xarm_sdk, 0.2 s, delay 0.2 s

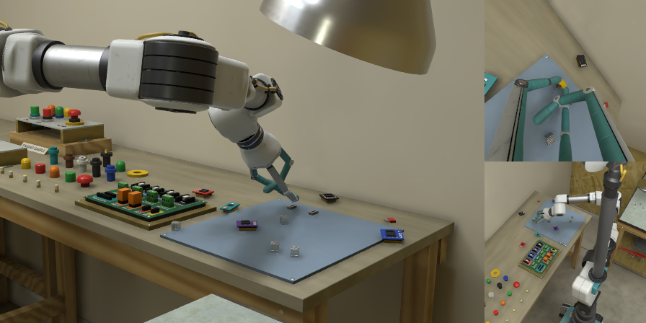R 655 -394 41, 73 3 -69, 24 -95 22, 38, tips 0 -16 200, -38 -22 123, -13 8 201. Base. Camera -448 -1244 418, 72 66 -22, 67 -74 2
arm.set_servo_cartesian([655.3, -394.3, 40.9, 162.3, -44.0, 26.8])
arm.set_gripper_position(182)
arm.move_thumb(0.0, -16.0, 200.2)
arm.move_index(-38.2, -22.2, 122.8)
arm.move_middle(-13.0, 8.1, 200.7)
base.move(0.0, 0.0, 0.0)

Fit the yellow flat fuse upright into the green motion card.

arm.set_servo_cartesian([656.1, -395.2, 40.4, 197.6, -25.4, -16.3])
arm.set_gripper_position(110)
arm.move_thumb(0.0, -10.0, 198.4)
arm.move_index(-37.7, -22.2, 123.1)
arm.move_middle(-6.3, -0.4, 197.4)
